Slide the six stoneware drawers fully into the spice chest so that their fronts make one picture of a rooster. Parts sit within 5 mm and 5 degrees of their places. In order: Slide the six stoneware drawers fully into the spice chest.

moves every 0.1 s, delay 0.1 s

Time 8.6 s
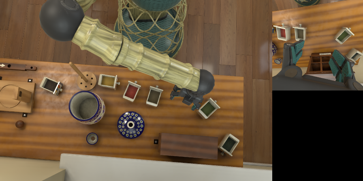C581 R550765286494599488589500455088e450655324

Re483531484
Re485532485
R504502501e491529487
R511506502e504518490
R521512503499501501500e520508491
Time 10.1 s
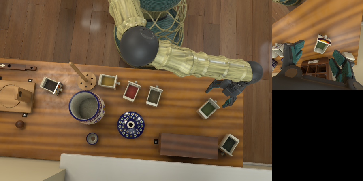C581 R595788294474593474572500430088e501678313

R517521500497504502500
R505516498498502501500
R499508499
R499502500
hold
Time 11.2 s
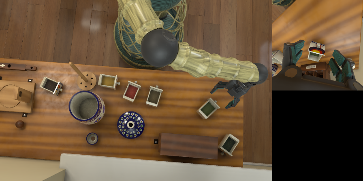C581 R602801294469591471568500427088e516686315

R494527494
R494521494
R495516496
R497511497
R498505498
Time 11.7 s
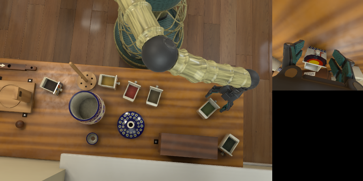C581 R599813291469591471568500427088e517694313

hold
hold
R500500501500500500460
R500500500500500500460
R500500500500500500460
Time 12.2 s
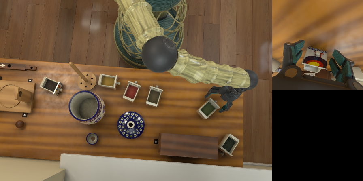C581 R599814290469591471568500427082e517694313

R500500500500500500460
R500500500500500500490
R500500500500500500490
R500500500500500500490
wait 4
R499492500500498500500e494497499
R496483499500495500500e488490499
R486476498500490500500e478478499
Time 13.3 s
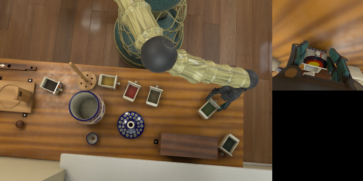C581 R598812290470591471570500429067e516694312

R475473498500484500500e467471499
R460479495500479500500e453472497
R449488493500476501500e443476496
R445493492500476501500e439479497
R447493492500476501500e438482500
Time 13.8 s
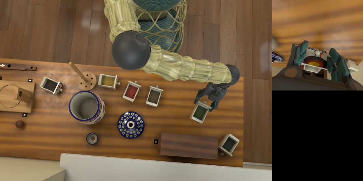C581 R579802287483591461591500459067e495680311

R454494489500479501500e444486502
R463495485500483501500e454490503
R477497484500488501500e469497501
R490498485500494501500e484501500
R497499491500498501500e494501500
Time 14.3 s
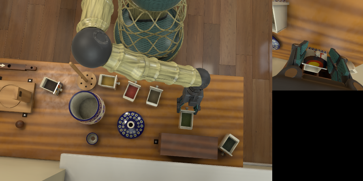C581 R559799280496591458600500491067e467674311

Re499499500
R500499500499500500500
hold
hold
hold
R500499494499499499500
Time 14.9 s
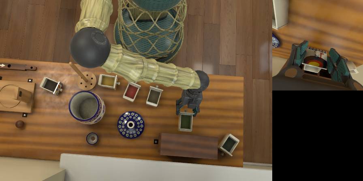C581 R558799278496591458600501492067e465675311

R500500489
R500500487
R499499487499500500500
R499499485
R499499482
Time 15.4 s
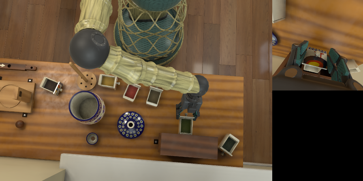C581 R558800273497591458600500493067e465675310

R498499478e496508497
R498499476
R498499479
R499498485
R500498492
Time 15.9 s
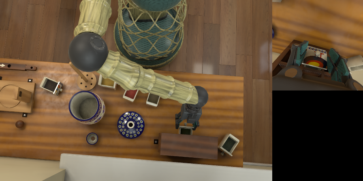C581 R558800261497591458600500493067e464679309

hold
hold
hold
R500500500500500500514
hold
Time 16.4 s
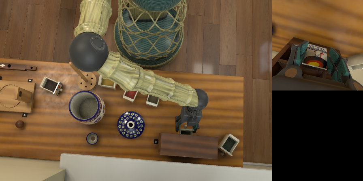C581 R558800259497590457600500493067e464679309

hold
hold
R500500505
R501500512
R501500514
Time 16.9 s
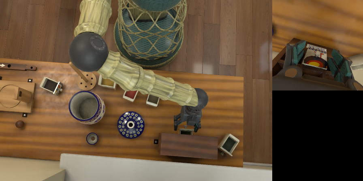C581 R557800260497590457600500493082e464679309

R501499510
R501499504
hold
R500500500500500500461
R500500501
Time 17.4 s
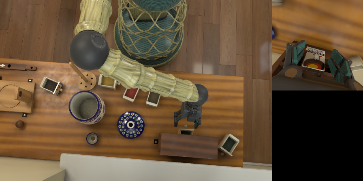C581 R558800264497590457600500493081e464677310

Re497503499
hold
hold
hold
hold
R500500496
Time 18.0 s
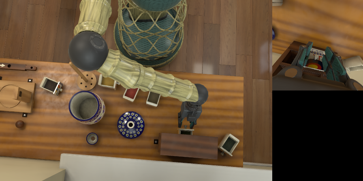C581 R558800264497590457600500493042e464678309

R499500492
R499500488
R499500486
R499500489
R499500493
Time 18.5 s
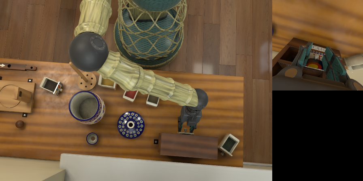C581 R557800259497590457600500493042e464679309

R500500496
hold
hold
R500498506e498498501
R500495516500501500540e497494503
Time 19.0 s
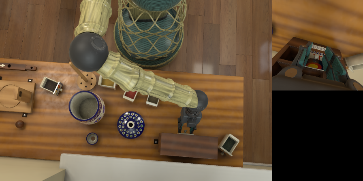C581 R557800258497591458600500493042e464679309

R497492531500502500540e497487506
R493489541500503500540e494483508
R487488544500504500527e490481510
R480489543500504500500e486481511
R476490543500505500500e483481512
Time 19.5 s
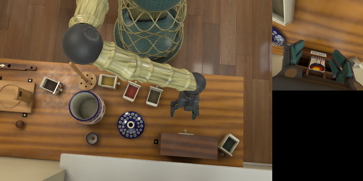C581 R551794279495590457599499487088e458670314

R474491543501505501500e484484511
R474493544501505501500e484485511
R474494543501506500500e485486511
R474497544501506501500e487488509
R475500543501506501500e490492507
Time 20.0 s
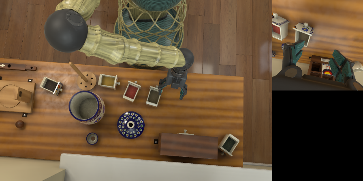C581 R538790301492590458598499478088e451663319

R476508539501505501500e494497503
R479516532501505501500e498504497
R486519517
R493518503501502500500
R498511499
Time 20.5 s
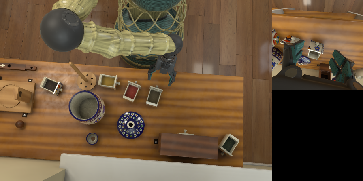C581 R528797316488591459596500471088e448663319

R500503500
hold
hold
hold
R499510496
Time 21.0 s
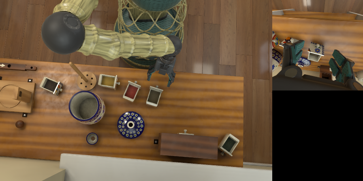C581 R527798316488591460595500470088e448665318

R498520492
R497528489e503522488
R496530488e503525487
R496525491e502520490
R498516494499500500460e501514493
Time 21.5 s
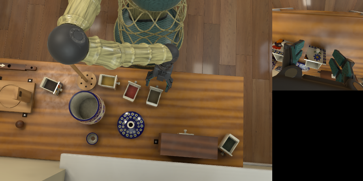C581 R526811311487591460595500470088e450673313

R500508497499500500460
R500503499500500500460
R500501500500500500460
R500500500500500500490
R500500500500500500490
R500500500500500500490
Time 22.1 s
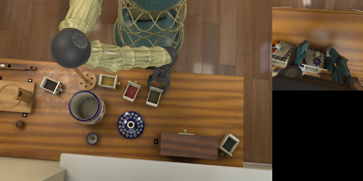C581 R526814309488591460595500470067e450677311

hold
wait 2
R500491500
R502481499500499500500
R509471496500497500500
R518466492499496500500
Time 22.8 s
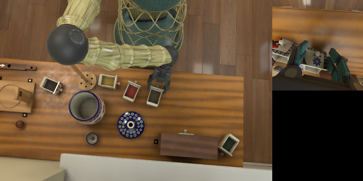C581 R526809309488591460596500471067e449674313

R530472485499496500500e514483507
R539483480500496501500e523495499
R543491477499495500500
R545495477499494499500
R545498478499495500500e532507493
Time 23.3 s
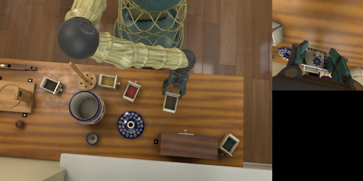C581 R548798298492591459598500481067e461668315

R545500477499495500500e532511492
R545503477499495499500e532512493
R544503477498495499500e531513494
R538503476498495499500e526514495
R530502474499496499500e519514495
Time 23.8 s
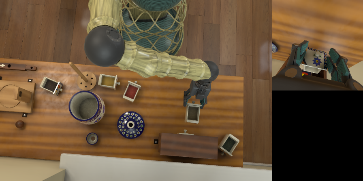C581 R570799287495591458599500489067e476673312

R518501476499497499500
R507501481
R501500489
hold
R500499500
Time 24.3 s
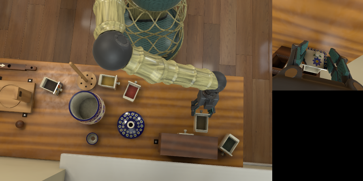C581 R577800277498590457600499492067e481678310

hold
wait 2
R499499494
R498499488499500501500
R498499487
R498499487e496504498
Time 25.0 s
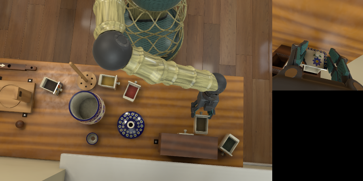C581 R576800275497590457600499492067e481678310

R498499485e495507497
R498500481
R498499477
R499498476
R499499480
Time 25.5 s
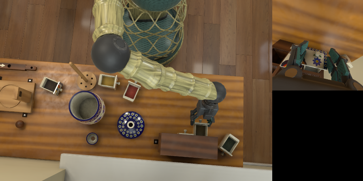C581 R575800265497590457600500492067e480681309

R498499484e496506497
R499499491e496504498
hold
hold
hold
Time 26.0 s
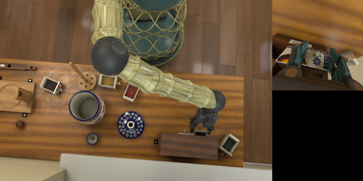C581 R575800258497590457600500492067e479683307

hold
hold
R500499500500500500514
hold
hold
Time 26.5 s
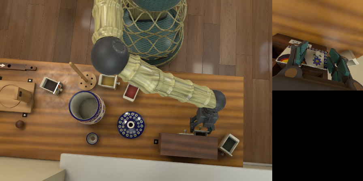C581 R575800258497590457600500492075e479683307

hold
R501501505
R501500512
R501500513
R501500509
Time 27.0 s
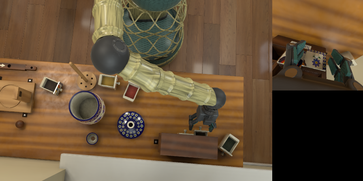C581 R575800261497590457600500492082e479682308

R501500504
hold
R500499500500500500461
R500499501
R500500501
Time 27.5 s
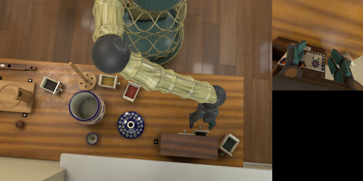C581 R575800262497590457600500492070e480681308

hold
hold
R500500497
R499500492
R499500488
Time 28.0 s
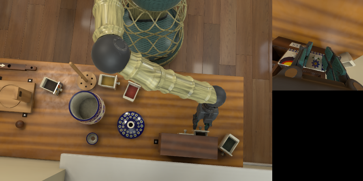C581 R575800262497590457600500492042e480681308

R499499486e496507497
R499499489e496507497
R499500493e498502499
hold
R500500497
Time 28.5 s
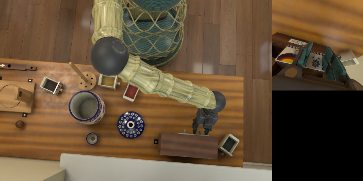C581 R575800257497590457600500493042e479683307

hold
hold
R500498507
R498495519500501500540
R490491534502503500540e489485506
R479488542503504499540e478482507
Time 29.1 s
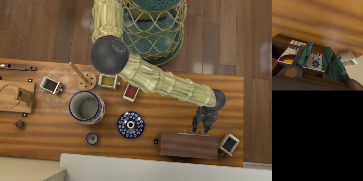C581 R574799260497590457600500492046e478681308

R464488541504505499522e466479509
R451489538506506500500e456480510
R446489536506506500500e451482512
R446488536506506500500e449483515
R447489537506506499500e449486517
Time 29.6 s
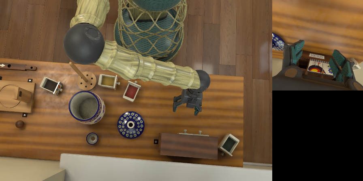C581 R554793282495593464598499483088e459670313

R447490536506507499500e448488518
R446492536506507500500e447491520
R445496537506506500500e446495522
R446499537506507499500e446498524
R447501536506507499500e446501525
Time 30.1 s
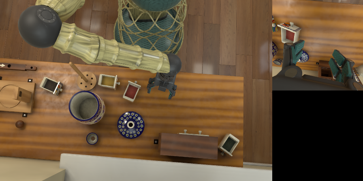C581 R524788301493596474596499471088e429664324

R451507533506506499500e450507522
R458513528506506499500e459511518
R473518517e475512508
R487518507502502500500
R496512502
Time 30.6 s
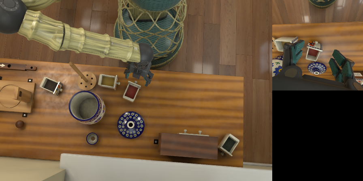C581 R500793317494598483592499462088e405669334

hold
R500500500
hold
hold
hold
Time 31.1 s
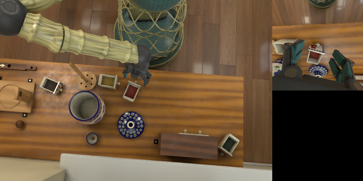C581 R499796317494598484592499461088e405670333

hold
R500509499
R499520496
R499528495e505519486
R498531495e505522485
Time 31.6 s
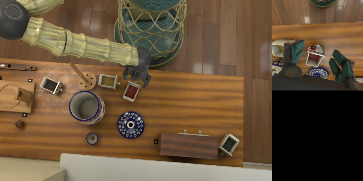C581 R499802316493598484592500461088e406672331

R498526496e504517488
R499517498500500500460e503511493
R500508500500500500460
R500502500500500500460
R500500500500500500460
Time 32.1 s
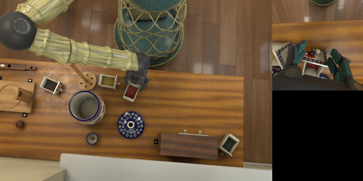C581 R498812315493599484592500461068e408680325

R500500500500500500490
R501500500500500500490
R501500500500500500490
hold
R500500500
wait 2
R501490500500499500500
R503479499
